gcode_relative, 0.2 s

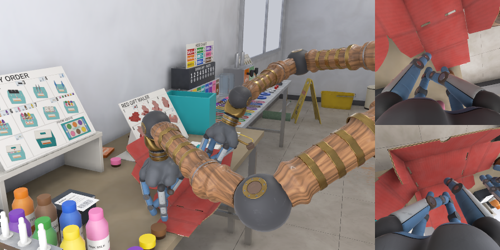R 693 -22 859, 31 25 -92, 71 58 40, 0, tips 0 27 160, 32 5 190, -1 35 190, -32 4 190. L 739 227 818, -1 -15 -99, -90 -43 7, 0, tips 0 -29 159, 32 -5 190, -1 -37 190, -32 -3 190. Base. Camera 265 1083 1377, 40 -87 -29, -91 -42 0

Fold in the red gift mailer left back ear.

T1 G91 G1 X13.0 Y6.7 Z-39.7 A-0.6 B1.0 C4.2 S0.0
T1 M100 (middle) 0.0 2.6 0.4
T2 G91 G1 X6.4 Y9.6 Z-3.3 A-0.5 B0.6 C6.0 S0.0
